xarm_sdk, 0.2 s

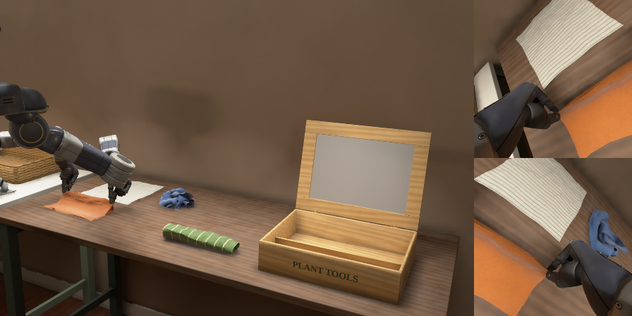R 522 -133 869, -40 0 -92, 92 0 -40, 0, tips 14 38 125, 17 51 125, 6 45 63, -10 43 56, -22 42 51. L 523 123 870, -40 0 -92, -92 0 40, 0, tips 15 -38 125, 16 -53 126, 6 -45 63, -10 -42 56, -22 -42 51. Base. Camera -911 -1407 1538, 86 44 -25, 46 -89 2
right.set_servo_cartesian([521.5, -132.8, 869.3, -156.7, 0.2, 89.8])
right.set_gripper_position(0)
right.move_thumb(14.3, 38.0, 125.0)
right.move_index(16.7, 50.5, 125.3)
right.move_middle(6.1, 44.8, 62.8)
right.move_ring(-10.5, 42.6, 55.9)
right.move_little(-22.0, 41.6, 51.1)
left.set_servo_cartesian([522.8, 122.7, 869.6, 156.7, 0.2, -90.1])
left.set_gripper_position(0)
left.move_thumb(14.9, -38.4, 125.2)
left.move_index(16.4, -52.6, 125.9)
left.move_middle(6.4, -44.9, 62.7)
left.move_ring(-10.4, -42.5, 56.1)
left.move_little(-21.8, -41.7, 51.1)
base.move(0.0, 0.0, 0.0)

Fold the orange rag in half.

right.set_servo_cartesian([535.1, -133.3, 858.4, -154.5, 0.2, 89.9])
right.move_thumb(17.1, 58.4, 117.7)
right.move_index(20.8, 31.7, 116.9)
right.move_middle(6.1, 44.8, 62.7)
right.move_ring(-10.7, 42.9, 55.5)
right.move_little(-21.3, 40.7, 51.8)
left.set_servo_cartesian([536.3, 123.1, 858.6, 154.4, -0.1, -90.2])
left.move_thumb(16.6, -60.1, 116.7)
left.move_index(20.2, -32.3, 117.4)
left.move_middle(6.4, -44.7, 62.4)
left.move_ring(-10.6, -42.8, 55.9)
left.move_little(-21.4, -41.6, 51.1)
